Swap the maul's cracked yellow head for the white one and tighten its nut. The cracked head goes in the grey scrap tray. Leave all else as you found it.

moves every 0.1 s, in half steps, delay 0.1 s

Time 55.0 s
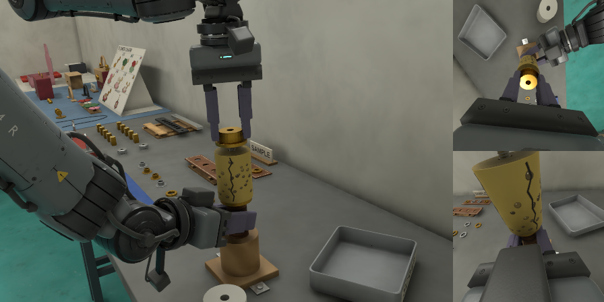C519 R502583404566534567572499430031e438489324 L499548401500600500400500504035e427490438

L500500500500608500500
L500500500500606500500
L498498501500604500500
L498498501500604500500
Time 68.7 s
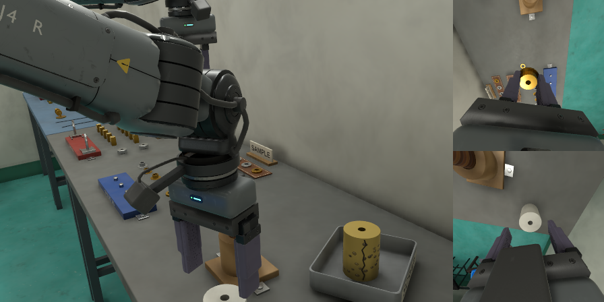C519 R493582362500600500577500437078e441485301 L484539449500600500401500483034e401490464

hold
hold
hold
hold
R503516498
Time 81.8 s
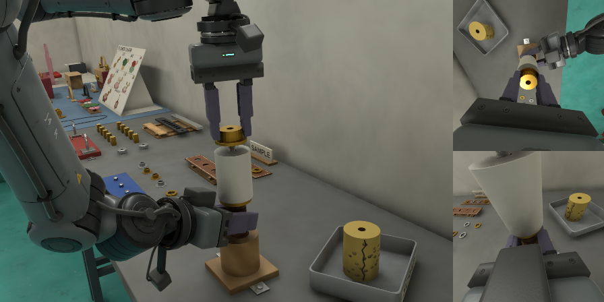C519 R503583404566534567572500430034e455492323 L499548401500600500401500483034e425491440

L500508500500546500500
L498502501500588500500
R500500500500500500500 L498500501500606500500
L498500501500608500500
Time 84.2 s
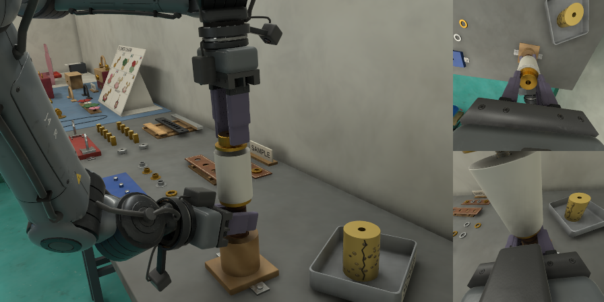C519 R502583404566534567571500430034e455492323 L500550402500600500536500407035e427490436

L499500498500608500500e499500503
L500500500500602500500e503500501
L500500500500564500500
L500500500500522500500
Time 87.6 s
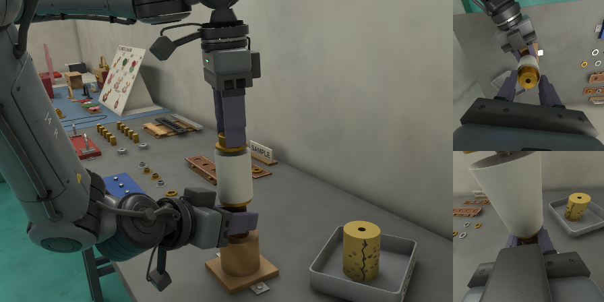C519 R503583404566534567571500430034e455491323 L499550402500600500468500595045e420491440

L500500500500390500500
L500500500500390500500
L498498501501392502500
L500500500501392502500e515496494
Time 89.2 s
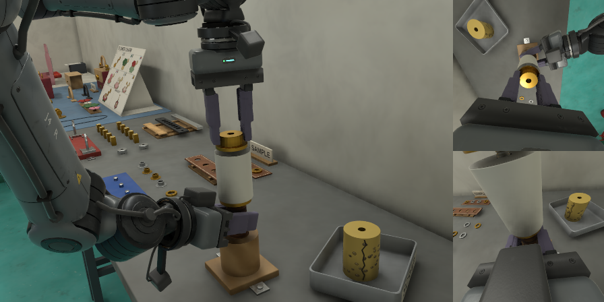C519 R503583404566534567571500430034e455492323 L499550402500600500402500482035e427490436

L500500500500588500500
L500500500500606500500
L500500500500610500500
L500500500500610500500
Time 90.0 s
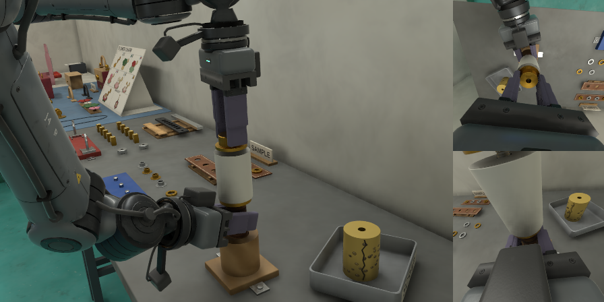C519 R503583404566534567571500430034e455492323 L499550401500600500474500597035e420491440

L498500501500608500500
L500500500500608500500
L500500500500610500500
L500500500500610500500
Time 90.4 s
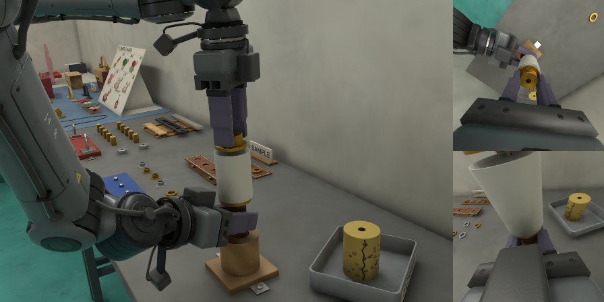C519 R502583404566534567571500430034e455492323 L499550401500600500555500584035e418492441

L498500501500608500500
L498500501500608500500
L500500500501610502500
L500500500501610502500
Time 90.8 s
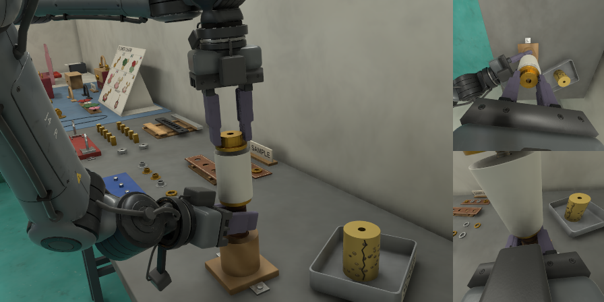C519 R503583404566534567571500430034e455492323 L499550401500600499599500516035e418492440

L499500503500610500500
L499500503500608500500
L501500502502608499500
L500500500503610501500
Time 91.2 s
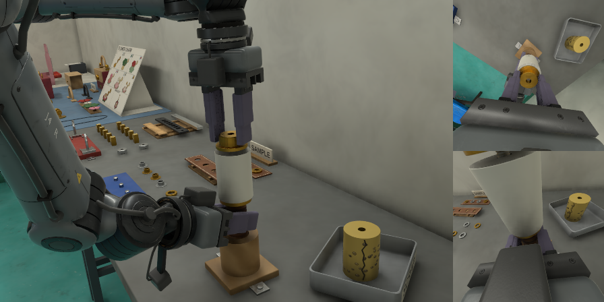C519 R503583404566534567571500430034e455492323 L499550401500600499578499437035e420491438

L501500502502610499500
L501500502500610500500
L501500502500608500500
L500500500502608499500e521496497
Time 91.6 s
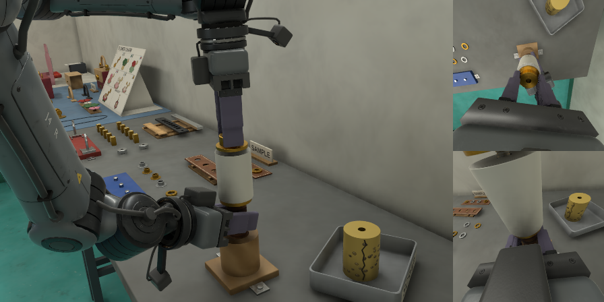C519 R503583404566534567571500430034e455492323 L499550401500600499505499400035e424490437

L500500500502602499500e511498498
L500500500500562500500
L503500501500522500500
hold
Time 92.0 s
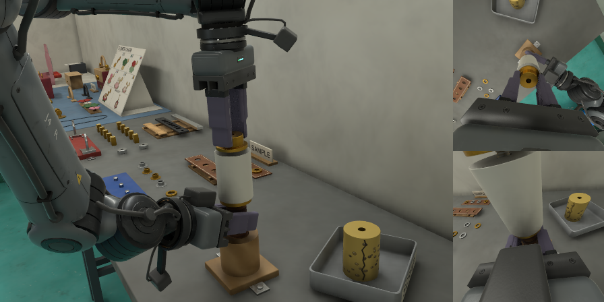C519 R503583404566534567571500430034e455492323 L499550402500600499449500414035e427490436

hold
L500500500502498499510
hold
hold
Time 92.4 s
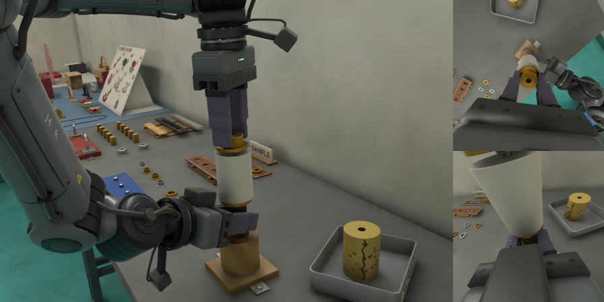C519 R503583404566534567572500430034e455492322 L499550401500600500448500414035e428490436

L501500502500500500500
L500500500500492500500
L499500498500454500500
L500500500500412500500
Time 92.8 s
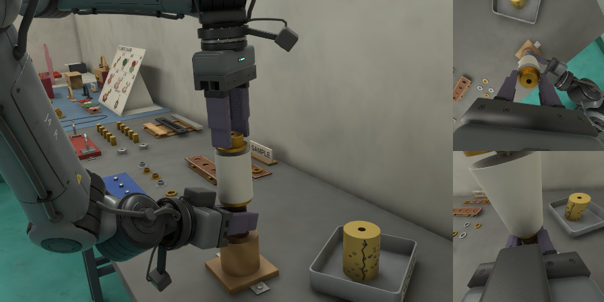C519 R503583404566534567571500430034e455492323 L499550401500600500455500411045e428490436

L500500500500394500500
L498500501500392500500
L500500500500390500500
L500500500500390500500
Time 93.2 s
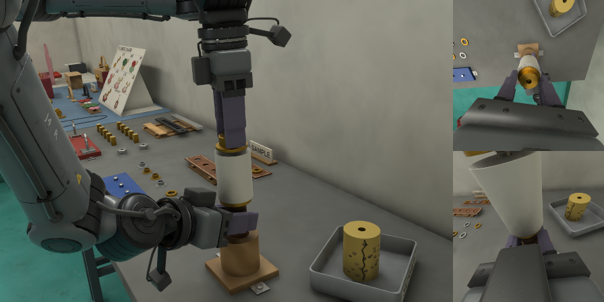C519 R503583404566534567571500430034e455492323 L499550402500600500532500405045e423491437

L499500498500392500500
L500500500502392499500
L500500500502392499500
L500500500500392500500
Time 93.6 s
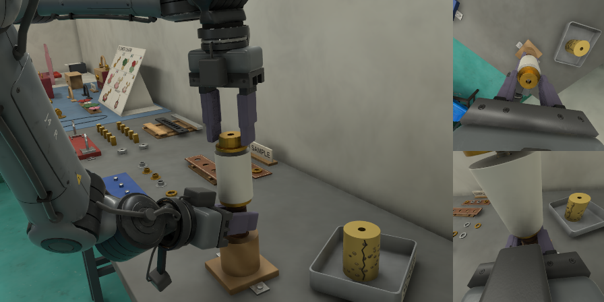C519 R503583404566534567571500430034e455492323 L499550401500600500592500460045e419491439

L500500500500390500500
L500500500500390500500
L500500500500390500500
L500500500500392500500
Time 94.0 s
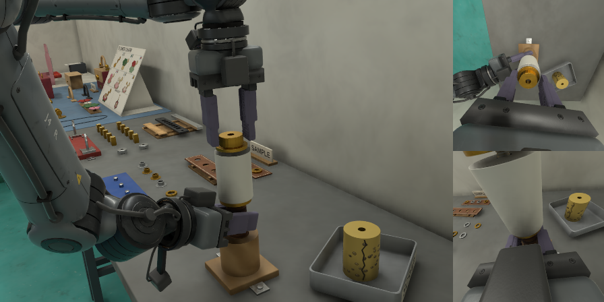C519 R503583404566534567571500430034e455492323 L499550401500600500591500542045e418492440

L501500502502392499500
L501500502500390500500
L500500500500390500500
L500500500500392500500
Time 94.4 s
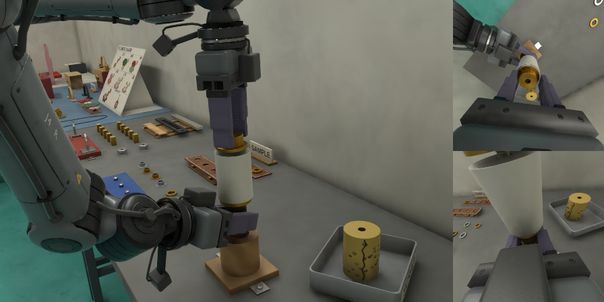C519 R503583404566534567571500430034e455492323 L499550402500600500530500596045e418492441

L500500500500392500500
L500500500500390500500e520496491
L500500500500392500500
L500500500500392500500
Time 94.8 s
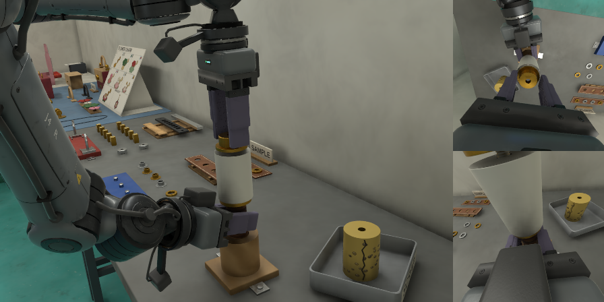C519 R503583404566534567571500430034e455492323 L499550401500600500449500586045e421491440

L498500501501390502500
L500500500501390502500
L503500501500392500500
L500500500500400500500e509496492
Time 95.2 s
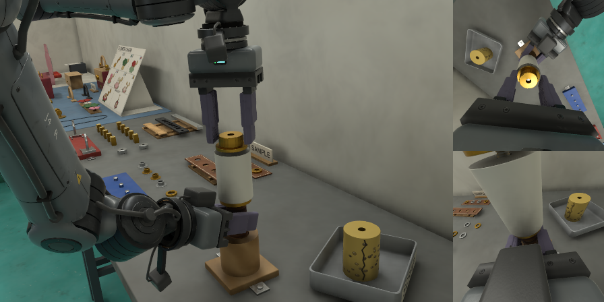C519 R503583404566534567571500430034e455492323 L499550401500600500402500520045e426490437

L500500500500438500500
L499500503500478500500
hold
hold
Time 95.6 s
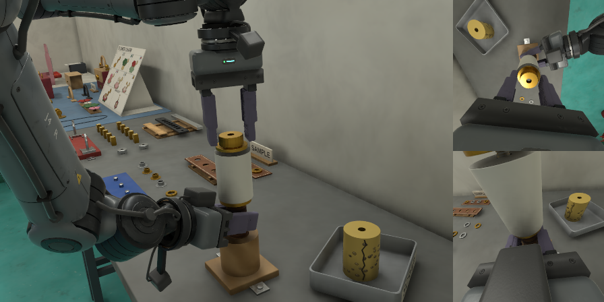C519 R503583404566534567571500430034e455492323 L499550401500600499402500482045e427490436

L500500500502500499479
hold
hold
hold
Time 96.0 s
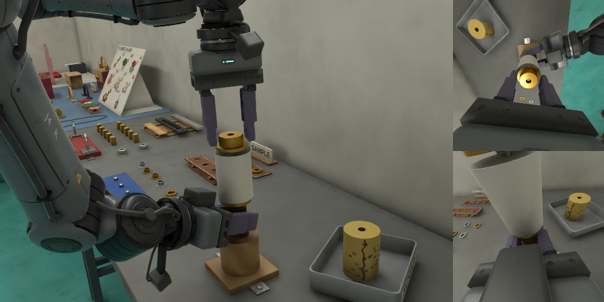C519 R503583404566534567571500430034e455492323 L499550401501600500402501481045e427490436

hold
hold
L500500500500508500500
L500500500500548500500
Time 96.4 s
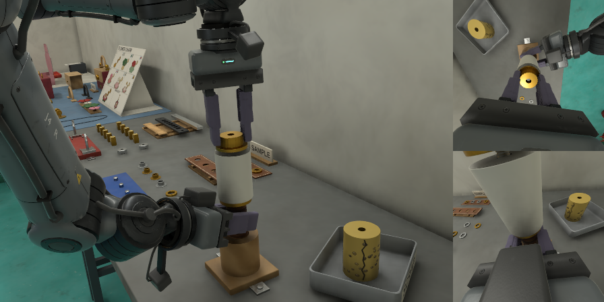C519 R503583404566534567571500430034e455492323 L499550401500600500402500482035e427490436

L500500500501588502500
L500500500501606502500
L500500500500610500500
L498500501500608500500
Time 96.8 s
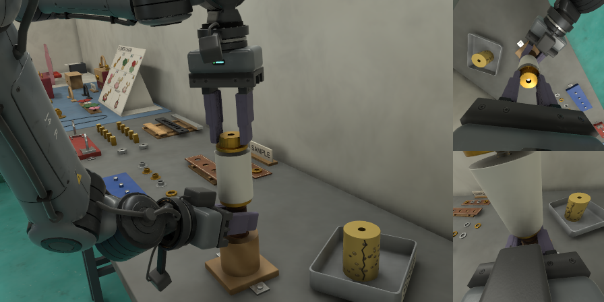C519 R503583404566534567571500430034e455492323 L499550401500600500411500546035e424491438

L500500500501608502500
L500500500501610502500
L498500501501610502500
L498500501500608500500
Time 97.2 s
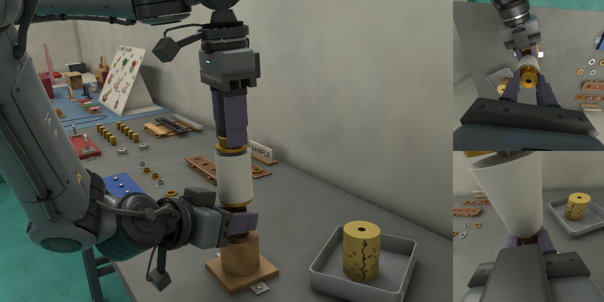C519 R503583404566534567571500430034e455492323 L500550401500600500475501597035e420491440

L498500501502608499500
L500500500502610499500
L501500502501610502500
L501500502502610499500
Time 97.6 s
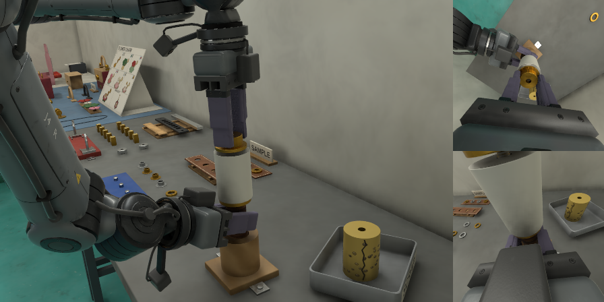C519 R502583404566534567571500430034e455492323 L499550401500600499555500584035e418492441

L499500503502608499500
L501500502502608499500
L501500502502610499500
L501500502500610500500
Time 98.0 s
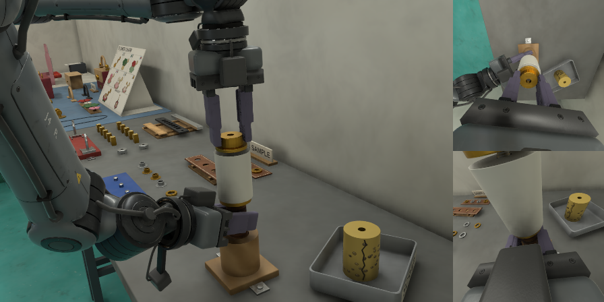C519 R503583404566535567571500430034e455492323 L499550401500600500599500515035e418492440

L501500502500608500500
L500500500500608500500
L500500500500610500500
L500500500500610500500
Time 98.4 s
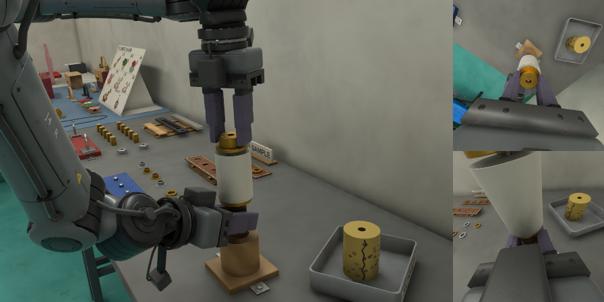C519 R503583404566534567571500430034e455492323 L499550401500600500578500437035e420491438

L501500502500608500500
L500500500500608500500
L500500500500608500500
L500500500500610500500e518496499
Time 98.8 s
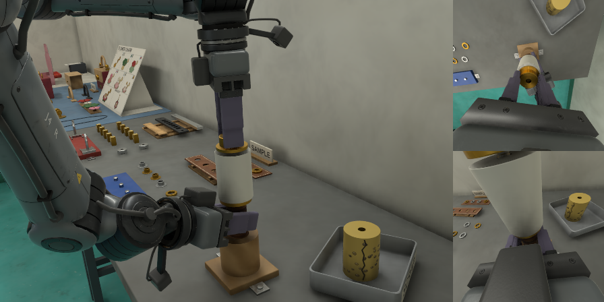C519 R503583404566534567571500430034e455492323 L499550401500600500506500400035e425490437

L500500500500602500500e509498499
L500500500500562500500
L500500500500522500500
L500500500
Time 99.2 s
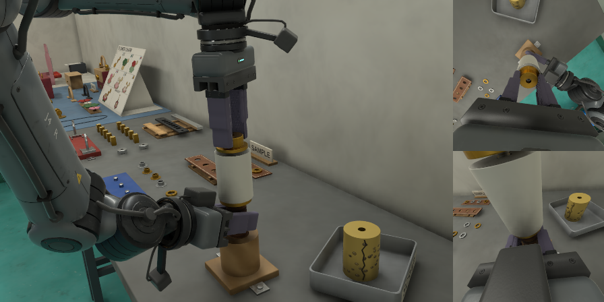C519 R503583404566534567571500430034e455492323 L499550401500600500449500414035e428490437

hold
L500500500500500500510
hold
hold
hold
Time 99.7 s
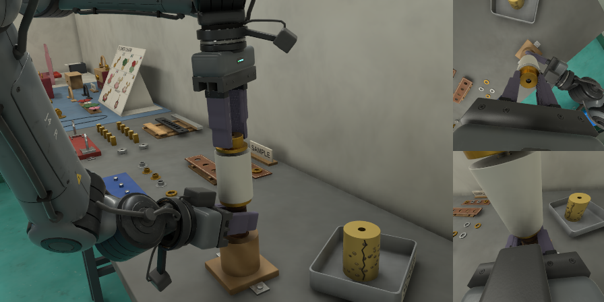C519 R503583404566534567571500430034e455492323 L499550401500600500448500414038e428490437

hold
hold
L500500500498492501500
L500500500498452501500
L500500500500412500500
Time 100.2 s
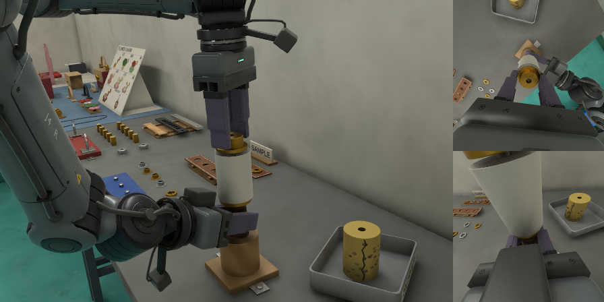C519 R503583404566534567571500430034e455492323 L499550401500600500450500413045e428490437

L500500500502394499500
L500500500500392500500
L501500502500390500500
L500500500500390500500
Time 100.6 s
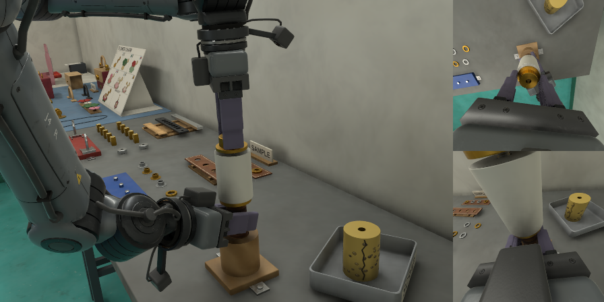C519 R503583404566534567571500430034e455492323 L499550401500600500522500402045e423491438

L500500500500392500500
L500500500500392500500
L500500500502390499500
L500502500502390499500
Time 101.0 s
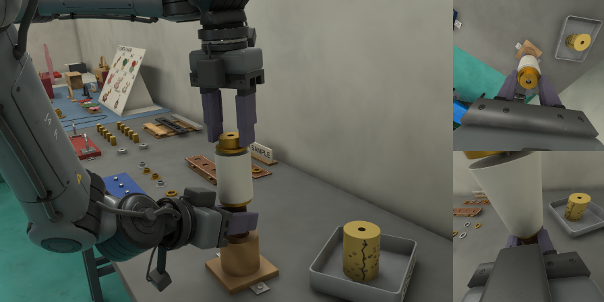C519 R503583404566534567571500430034e455492323 L499550401500600499587500451045e419491439

L501500502500392500500
L500498500500392500500
L500500500500392500500
L500500500500390500500
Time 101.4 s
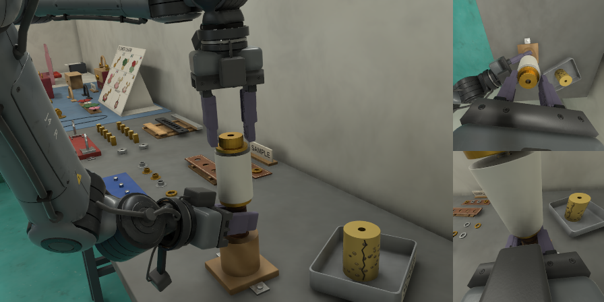C519 R503583404566534567571500430034e455492323 L499550401500600500595500532045e418492440

L500500500500390500500
L500500500500392500500
L501502502500392500500
L501500502500390500500
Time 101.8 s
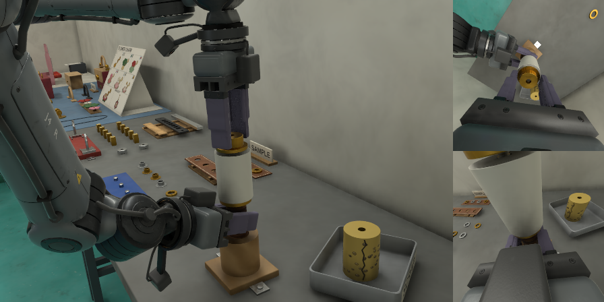C519 R503583404566534567571500430034e455492323 L499550401500600500540500592045e418492441

L500500500500390500500
L500500500500392500500
L500500500501392502500e526496489
L500500500501390502500
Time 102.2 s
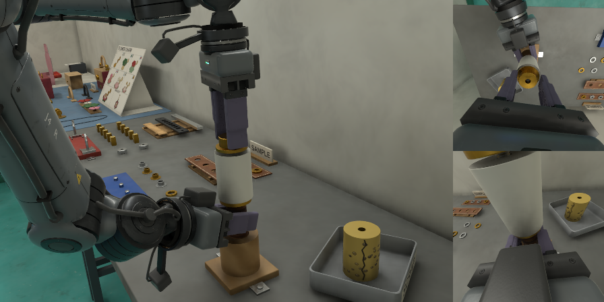C519 R503583404566534567571500430034e455492323 L499551402500600500459501591045e420491440

L500498500500390500500
L498500501500392500500
L500500500502392499500
L502500499503398501500e514496492
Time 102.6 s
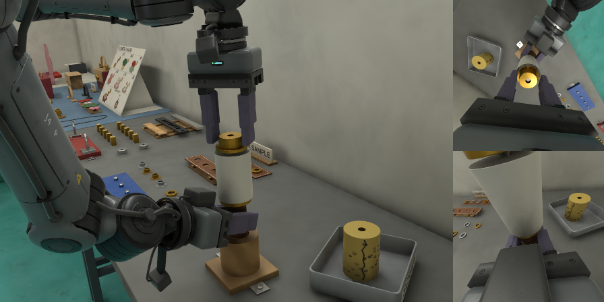C519 R503583404566534567571500430034e455492323 L499550402500600499405500530045e425490437

L500500500501438502500
L499500503500478500500
hold
hold
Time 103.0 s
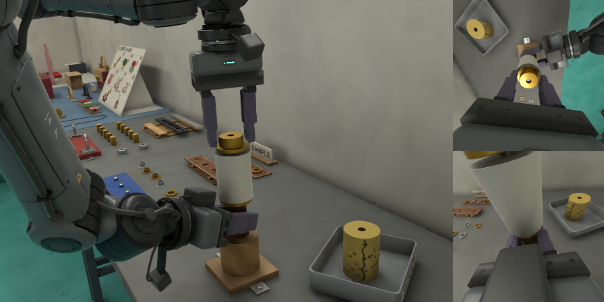C519 R503583404566534567572500430034e455491323 L499550402500600500402500481045e427490436

L500500500500502500479
hold
hold
hold
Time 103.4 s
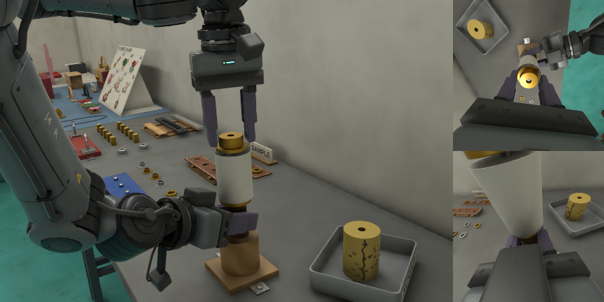C519 R503583404566534567571500430034e455491323 L499550401500600500402500482045e427490435

hold
hold
L500500500500524500500
L500500500500570500500
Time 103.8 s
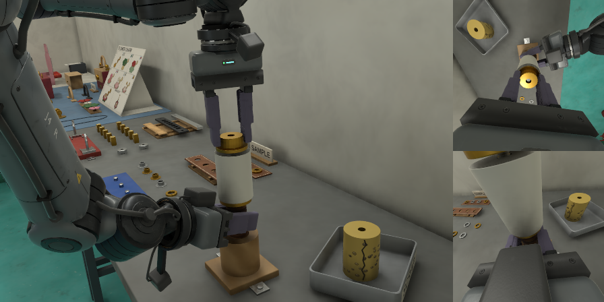C519 R503583404566534567571500430034e455491323 L499550401500600500402500482035e427490436

L500500500500600500500
L500500500500608500500
L500500500500610500500
L500500500500610500500
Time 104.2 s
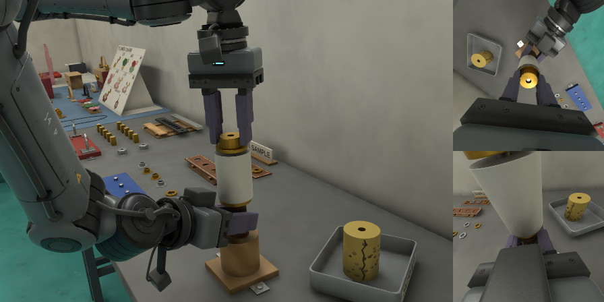C519 R503583404566534567571500430034e455491323 L499550401500600500411500546035e423491438

L500500500500608500500
L498500501500608500500
L498500501500610500500
L500500500501610502500
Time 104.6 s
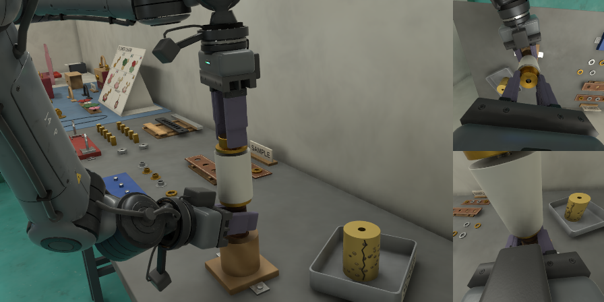C519 R503583404566534567571500430034e455491323 L499550401500600500474500597035e419491440

L500502500501608502500
L501502502500608500500
L499500503500610500500
L498500501502610499500
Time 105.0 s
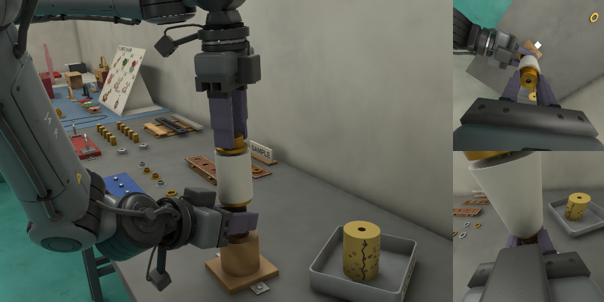C519 R503583404566534567571500430034e455491323 L499550401500600500555500584035e418491440

L500502500502610499500
L501502502500610500500
L501502502500608500500
L498502501502608499500
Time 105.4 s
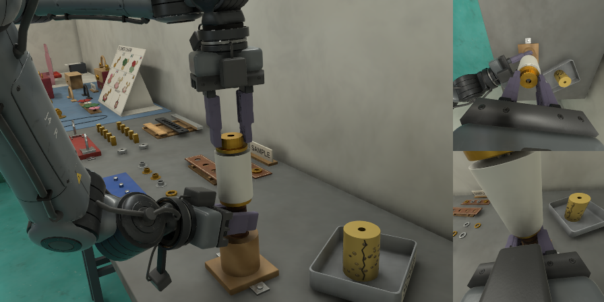C519 R503583404566534567571500430034e455491323 L499550401500600500599500515035e418491440

L500502500500608500500
L501500502500610500500
L501502502500610500500
L501502502500608500500
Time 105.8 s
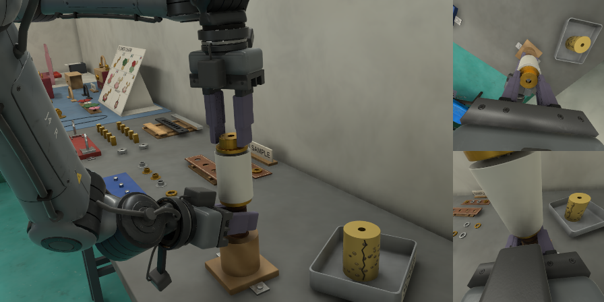C519 R503583404566534567571500430034e455491323 L499551401500600500578500437035e421491439

L500502500500608500500
L500502500500610500500
L500500500500610500500e520498498
L500500500500608500500e511498498
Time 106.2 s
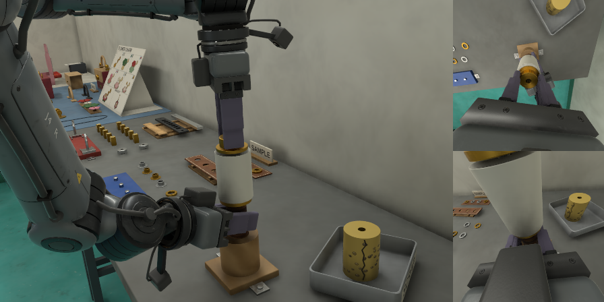C519 R503583404566534567571500430034e455491323 L499551401500600500505500400035e427490437

L500500500500584500500
L501500502500540500500e502500499
L500500500500510500500
hold
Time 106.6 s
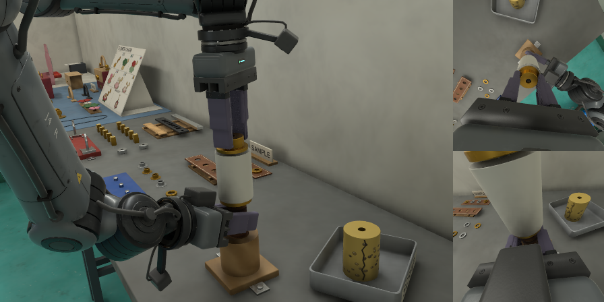C519 R503583404566535567571500430034e455492323 L499551402500600500449500414035e428490437

hold
L500500500500500500510
hold
hold
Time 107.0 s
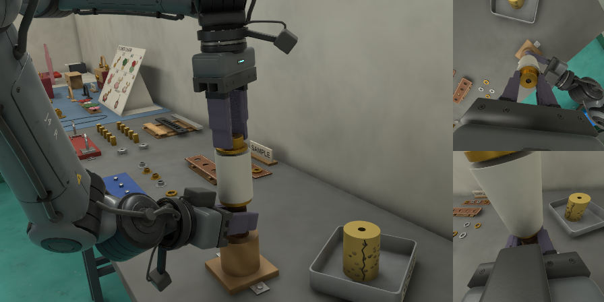C519 R503583404566534567571500430034e455492323 L499551401500600500448500414035e428490437

hold
hold
hold
L500500500500474500500
